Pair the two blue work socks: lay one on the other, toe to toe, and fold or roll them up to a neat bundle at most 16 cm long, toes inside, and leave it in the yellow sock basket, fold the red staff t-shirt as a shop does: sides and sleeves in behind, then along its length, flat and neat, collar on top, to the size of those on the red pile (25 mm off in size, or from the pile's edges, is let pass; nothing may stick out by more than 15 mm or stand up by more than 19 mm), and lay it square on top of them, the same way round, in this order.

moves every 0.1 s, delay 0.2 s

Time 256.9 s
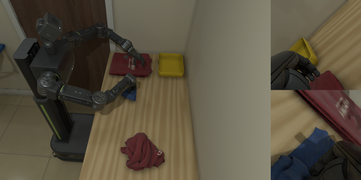C549 R494809512498598479510521597002t515527606i517541605m502540605r490538603l477540592e449750441 L510784558500600500400500507037t513485604i517436605m503436605r490436603l477433591e431740612

Rt499520492i500496498m501503499r499508500l498507501
Rt498500498i500513501m500518501r498522502l497517501
Rt497489499i500520501m500520500r499521500l500521500
Rt498485499i499520499m500516499r501514499
Rt499486500i500514498m500510499r501508498
Rt500494500i500505499l501505499
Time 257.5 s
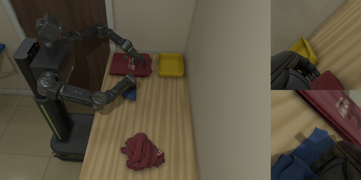C549 R494809512498598479510521597020t513523605i518555607m503557606r488558603l475558593e449750441 L510784558500600500400500507037t513485604i517436605m503436605r490436603l477433591e431740612

Rt500499500m500502500
Ri500499500
hold
hold
hold
hold
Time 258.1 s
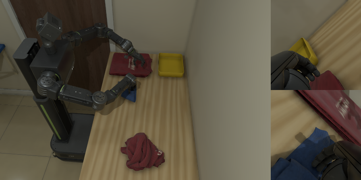C549 R494809512498598479510521597036t513515604i518563605m503563605r489563602l477565592e449750441 L510784558500600500400500507037t513485604i517436605m503436605r490436603l477433591e431740612

hold
R498499498
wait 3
R499494499502500500500
R499488500503499500500
R499481500505498499500
R499479501506498499500e501492493
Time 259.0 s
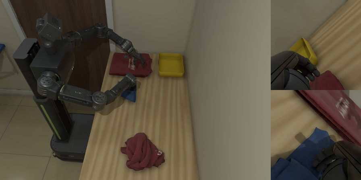C549 R494808512498598480510520597036t513515604i518563605m503563605r489563602l477565592e449749440 L510784558500600500400500507037t513485604i517436605m503436605r490436603l477433591e431740612

R499480501507498499500
R499484502507498500500
R499491508507498500500
R499496517507498500500
R499499529507498499500
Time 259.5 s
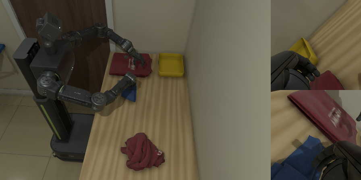C549 R494800513499599489508511599036t513515604i518563605m503563605r489563602l477565592e449748437 L510784558500600500400500507037t513485604i517436605m503436605r490436603l477433591e431740612

R499500537507498499500
R499501540506498499500
R499502538505498499500
R499503533503498499500e501498533
R498506527501498500500e501495531
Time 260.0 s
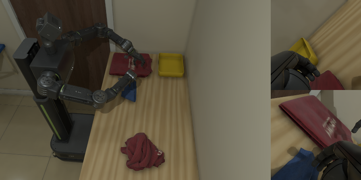C549 R494800527500600498504502600036t513515604i518563605m503563605r489563602l477565592e449750448 L510784558500600500400500507037t513485604i517436605m503436605r490436603l477433591e431740612

R498509523501498500500e500496528
R498512520501498499500
R498513517500498499500
R498511513
R498507508
